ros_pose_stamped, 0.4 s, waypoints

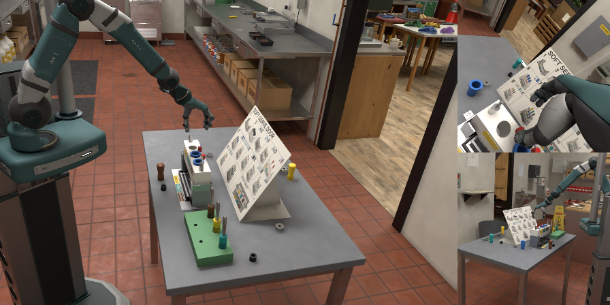R 239 512 1083, 1 2 -100, 35 94 2, 60, tips 15 9 124, 21 84 125, 4 84 125. Base. Camera 1157 -431 1714, -55 68 -49, 75 65 7
pose: {position: {x: 0.2391, y: 0.5122, z: 1.0834}, orientation: {x: 0.178, y: 0.984, z: 0.009, w: 0.004}}
gripper: {position: 0.0597}
thumb: {thumb_x: 0.0148, thumb_y: 0.0094, thumb_z: 0.1243}
index: {index_x: 0.0213, index_y: 0.0843, index_z: 0.1251}
middle: {middle_x: 0.0043, middle_y: 0.0839, middle_z: 0.1249}
base: {forward: 0.0000, left: 0.0000, turn_left: 0.000}

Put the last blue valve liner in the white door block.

pose: {position: {x: 0.1532, y: 0.6045, z: 1.0777}, orientation: {x: 0.090, y: 0.996, z: 0.007, w: 0.000}}
gripper: {position: 0.0604}
thumb: {thumb_x: 0.0149, thumb_y: 0.0088, thumb_z: 0.1243}
index: {index_x: 0.0213, index_y: 0.0845, index_z: 0.1251}
middle: {middle_x: 0.0043, middle_y: 0.0842, middle_z: 0.1249}
base: {forward: 0.0002, left: 0.0000, turn_left: 0.000}
